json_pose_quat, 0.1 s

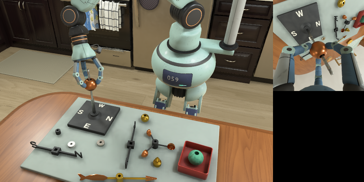R 392 -287 197, 33 32 -89, 63 62 46, 43, tips 0 -29 145, 26 15 146, -26 15 146. Base. Camera 1069 143 720, -76 -27 -59, -33 94 -1
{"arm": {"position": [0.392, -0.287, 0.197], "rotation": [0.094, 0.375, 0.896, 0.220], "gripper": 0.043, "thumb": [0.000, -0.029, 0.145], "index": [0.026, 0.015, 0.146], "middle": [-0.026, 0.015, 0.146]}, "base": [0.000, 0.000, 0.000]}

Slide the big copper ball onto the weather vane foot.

{"arm": {"position": [0.391, -0.288, 0.165], "rotation": [0.094, 0.375, 0.896, 0.219], "gripper": 0.029, "thumb": [0.000, -0.009, 0.136], "index": [-0.002, -0.001, 0.131], "middle": [0.003, -0.001, 0.130]}}
